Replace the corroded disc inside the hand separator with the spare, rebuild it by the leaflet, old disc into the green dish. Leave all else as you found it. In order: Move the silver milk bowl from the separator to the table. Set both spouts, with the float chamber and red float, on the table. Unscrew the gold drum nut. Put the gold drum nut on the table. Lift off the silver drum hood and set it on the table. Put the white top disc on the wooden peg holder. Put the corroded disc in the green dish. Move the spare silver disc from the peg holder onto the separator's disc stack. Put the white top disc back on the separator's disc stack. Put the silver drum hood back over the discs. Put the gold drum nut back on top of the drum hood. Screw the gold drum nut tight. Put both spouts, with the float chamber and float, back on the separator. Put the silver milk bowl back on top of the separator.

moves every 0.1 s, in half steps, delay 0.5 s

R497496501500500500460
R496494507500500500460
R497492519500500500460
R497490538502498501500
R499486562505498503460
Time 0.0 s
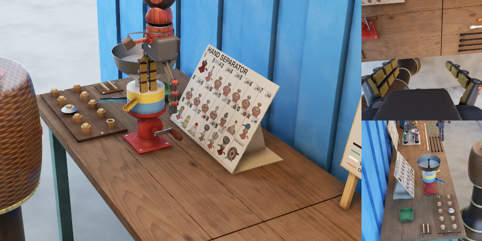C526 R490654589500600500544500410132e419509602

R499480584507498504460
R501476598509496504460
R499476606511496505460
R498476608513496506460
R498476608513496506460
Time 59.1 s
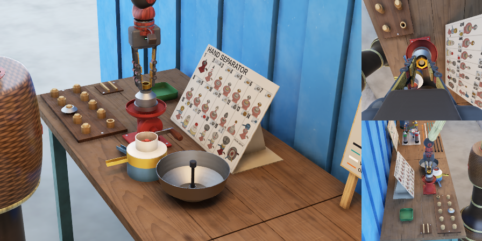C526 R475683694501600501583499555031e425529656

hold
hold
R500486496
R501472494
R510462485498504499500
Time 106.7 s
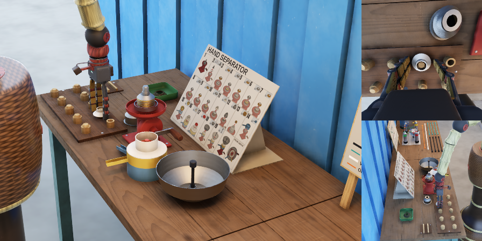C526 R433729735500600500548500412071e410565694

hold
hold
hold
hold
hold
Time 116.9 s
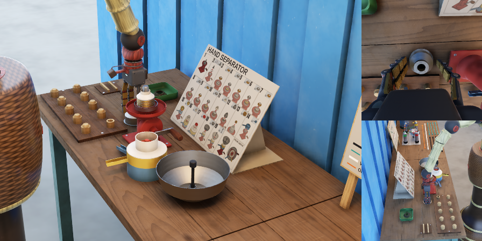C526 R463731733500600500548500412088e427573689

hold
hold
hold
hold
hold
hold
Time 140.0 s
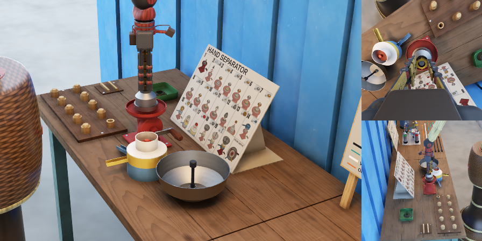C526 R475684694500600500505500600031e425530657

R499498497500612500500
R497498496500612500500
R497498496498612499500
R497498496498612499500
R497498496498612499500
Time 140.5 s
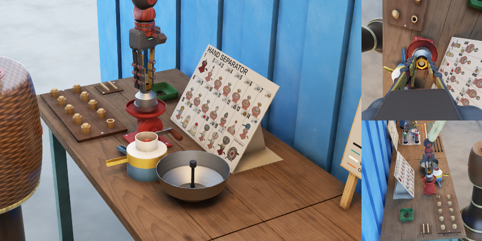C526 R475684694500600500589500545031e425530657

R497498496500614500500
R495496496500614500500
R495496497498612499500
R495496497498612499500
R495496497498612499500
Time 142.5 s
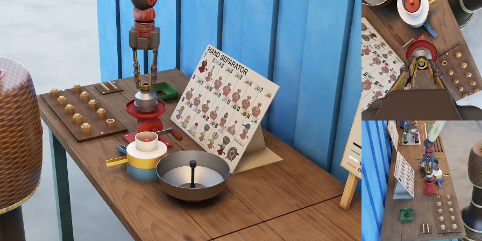C526 R475684694500600500404500529031e425530657

hold
R500496496500496500500
R500496496502476501500
R499496497502450501500
R499498497500420500500
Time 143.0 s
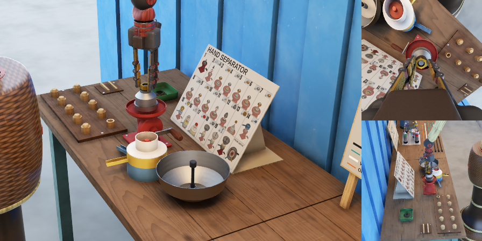C526 R475684694500600500408500540043e425530657

R499498497500400500500
R499496497500390500500
R499496497500388500500
R499496497502388501500
R499498497502388501500
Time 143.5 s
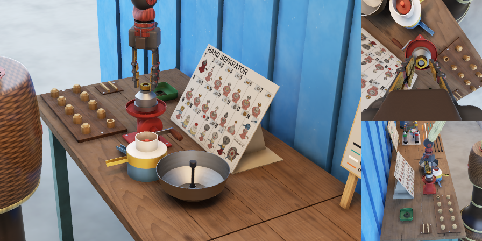C526 R475684694500600500400500509043e425530657

R499496497500388500500
R499496497500388500500
R499496497500388500500
R499498497500388500500
R499498497500388500500
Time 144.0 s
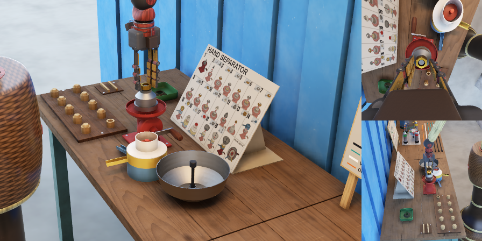C526 R475684694500600500438500421043e425530657

R499496497500388500500
R499496497500388500500
R499496497499388502500
R499496497499388502500
R501496498502388501500
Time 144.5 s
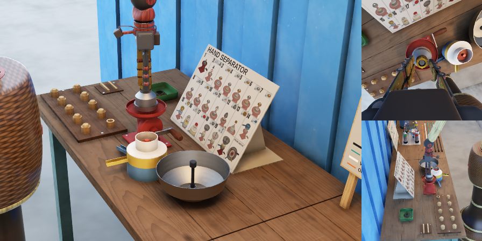C526 R475684694500600500542500409043e425530657

R499496497502388501500
R497496496502388501500
R499496497500388500500
R499498497500388500500
R499498497500388500500
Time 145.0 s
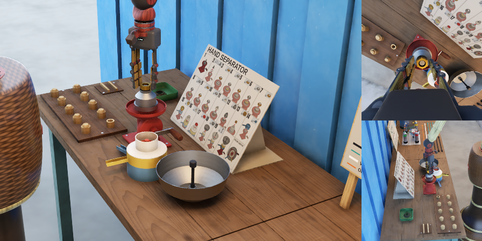C526 R475684694500600500599500486043e425530657

R499496497502388501500
R499496497502388501500
R499496497502392501500
R499498497500408500500
R499496497500430500500
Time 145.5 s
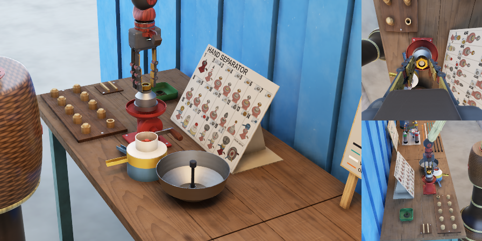C526 R475684694500600500572500569043e425530657

R499496497500460500500
hold
hold
R497496496501502498478
hold
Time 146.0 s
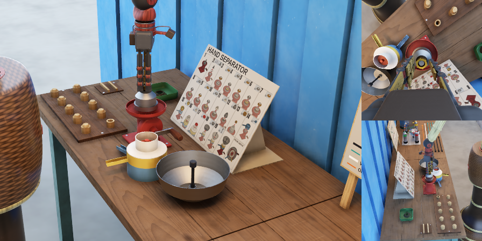C526 R475684694500600499491500600043e426530657

R499498497500500500500
hold
hold
R498496499
hold
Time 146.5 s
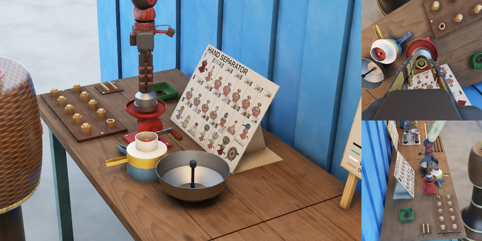C526 R475684694500600500489500599040e425530657

hold
hold
hold
R498496499502524501500
R498496499500552500500
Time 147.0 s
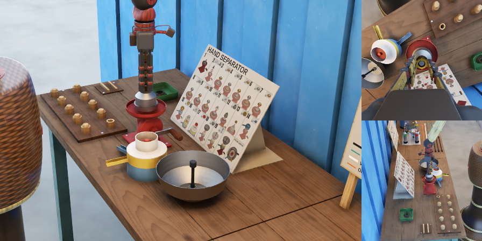C526 R475684694500600499489501599031e425530657

R498496499501582498500
R499496497501600498500
R499496497500610500500
R499496497500612500500
R499496497500614500500
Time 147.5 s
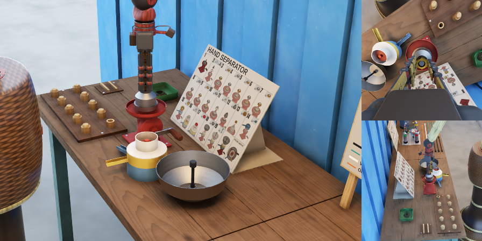C526 R475684694500600499506501600031e425530657

R499496497500614500500
R497496496498612499500
R497496496498612499500
R497496496498612499500
R497496496500612500500
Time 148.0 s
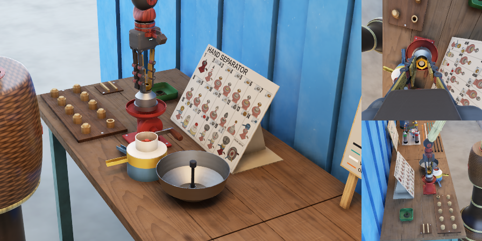C526 R475684694500600500589500545031e426530657

R496496498498612499500
R496496498498612499500
R495496497498612499500
R495496497499612497500
R495496497498612499500
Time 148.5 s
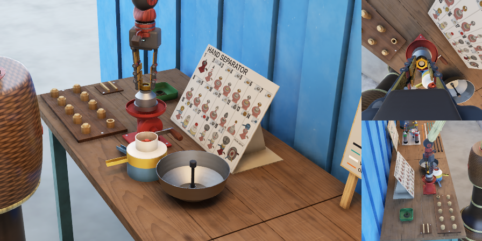C526 R476685694500600500586500449031e426530657

R495496497498612499500
R496496498500614500500
R496496500500614500500
R496496500500612500500
R496496500500612500500
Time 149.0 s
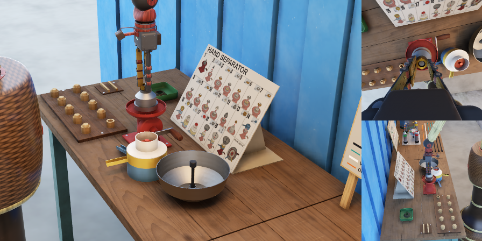C526 R476685694500600500504500400031e425530657

R496496500500612500500
R496496500500612500500
R496496500500612500500
R497496501500608500500
R497496501499592502500
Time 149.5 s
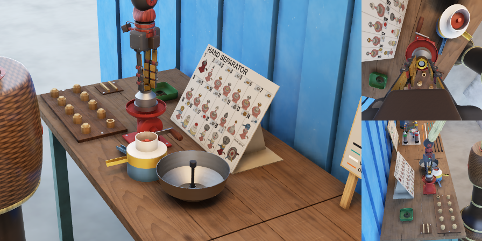C526 R476685694500600500424500435031e425530657

R497496501499570502512
R497496501500540500500
hold
hold
hold
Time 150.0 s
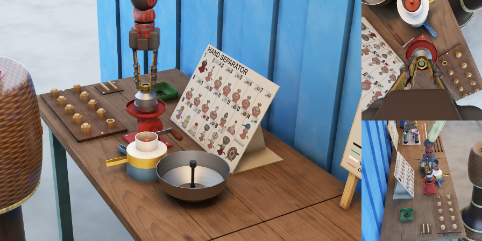C526 R475685694500600500403500523031e425530657

hold
hold
hold
R500496496500496500500
R499496497500476500500
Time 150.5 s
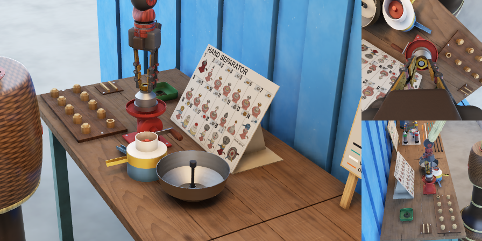C526 R475685694500600500408500540043e425530657

R499496497500452500500
R499496497500424500500
R499496497500404500500
R499496497500394500500
R499496497502390501500
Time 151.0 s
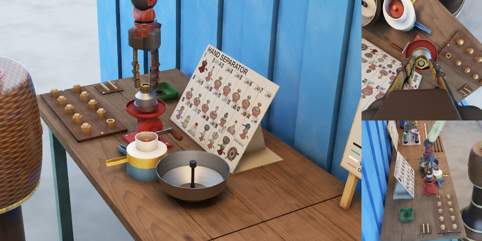C526 R475685694500600500406500534043e425530657

R499496497501390503500
R499498497500392500500
R499498497500392500500
R497496496500392500500
R499496497500392500500
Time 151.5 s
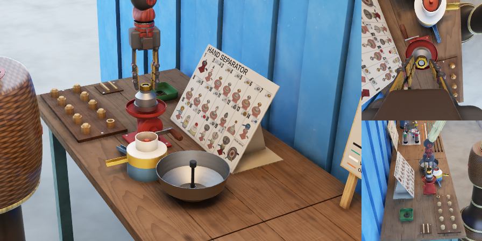C526 R475685694500600500416500446043e425530657

R499496497502390501500
R499498497502390501500
R499496497500392500500
R499496497500392500500
R499496497500394500500
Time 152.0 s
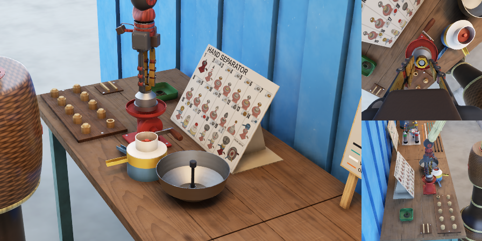C526 R475685694500600500497500400043e425530657

R499498497500410500500
R499498497500432500500
R499496497500462500500
hold
R499496497
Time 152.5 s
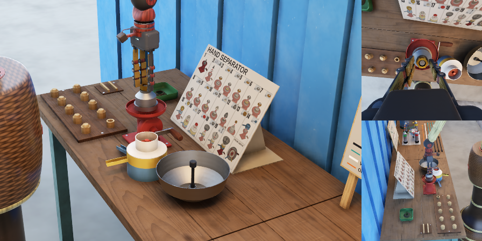C526 R475685694500600500574500433043e425530657

R499496497500502500478
hold
hold
hold
hold
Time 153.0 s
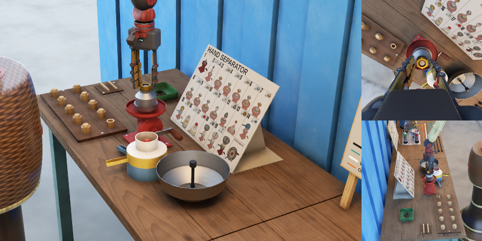C526 R475685694500600500592500460043e425530657

hold
hold
hold
hold
hold
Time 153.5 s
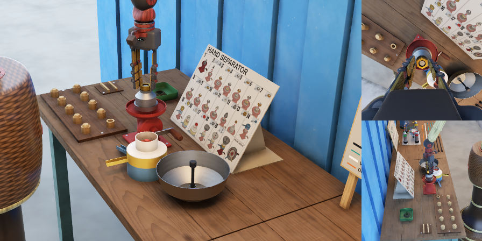C526 R476685694500600500591500459032e425530657

hold
hold
R496498498502524501500
R496498498500552500500
R496498498500582500500
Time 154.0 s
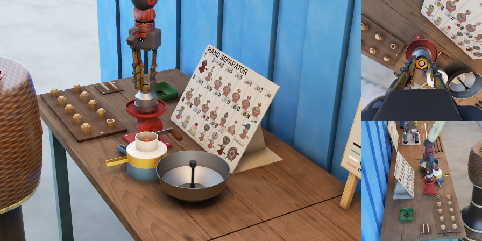C526 R476685694500600500591500459031e425530657

R496498498500604500500
R496498498500614500500
R496498498500616500500
R496498498501616498500
R496498498498618499500
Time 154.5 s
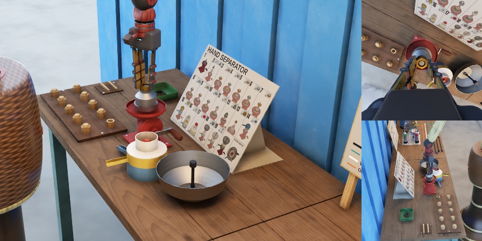C526 R476685694500600500567500426031e426531657

R496498498498618499500
R496498498500618500500
R496496498500616500500
R496496498498616499500
R496496500498616499500
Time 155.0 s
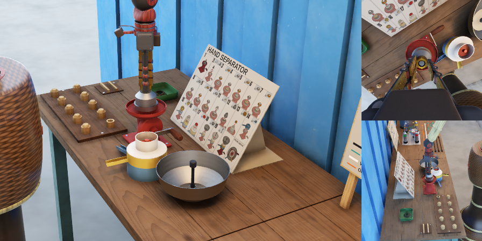C526 R476685694500600500482500402031e426531657

R496496500500614500500
R496496498500596500500
R498496499500576500500
R498496499500556500500
R498496499500542500500
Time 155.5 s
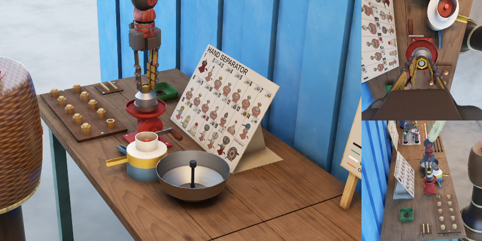C526 R476685694500600500406500465031e425531657

R498496499500536500500
R498496499500536500500
R498496499500536500500
R498496499500534500500
R498496499500524500500
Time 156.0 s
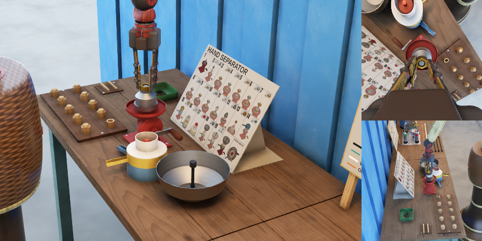C526 R475685694500600500404500529031e426531657

R498496499500514500500
hold
R496496498
R496496498500504500514
hold
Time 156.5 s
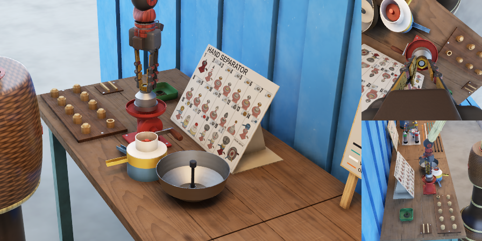C526 R476685694500600500414500550031e426531657

hold
hold
hold
hold
hold
hold
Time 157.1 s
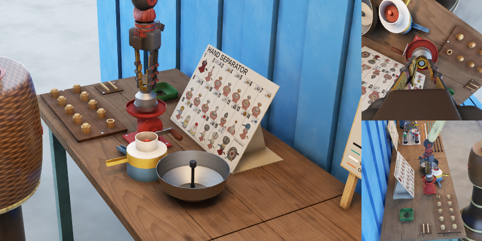C526 R475685694500600500414500551035e425531657

hold
hold
hold
hold
R500496496
hold
